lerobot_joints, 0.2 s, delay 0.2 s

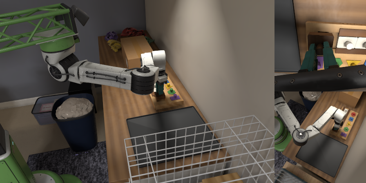R joints 55 87 -102 116 82 -81 67, 816 -47 107, 0 0 -100, 9 100 0, 18. Torso joints 413. Base. Camera 213 -927 852, 38 73 -57, 86 -50 -7
{"j1.pos": 55.2, "j2.pos": 86.9, "j3.pos": -102.0, "j4.pos": 115.5, "j5.pos": 82.0, "j6.pos": -80.6, "j7.pos": 66.6, "grip.pos": 20, "t1.pos": 412.8, "forward.pos": 0.0, "left.pos": 0.0, "turn_left.pos": 0.0}

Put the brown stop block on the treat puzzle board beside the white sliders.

{"j1.pos": 51.6, "j2.pos": 85.3, "j3.pos": -102.6, "j4.pos": 112.5, "j5.pos": 80.4, "j6.pos": -80.2, "j7.pos": 67.2, "grip.pos": 0, "t1.pos": 412.7, "forward.pos": 0.0, "left.pos": 0.0, "turn_left.pos": 0.0}
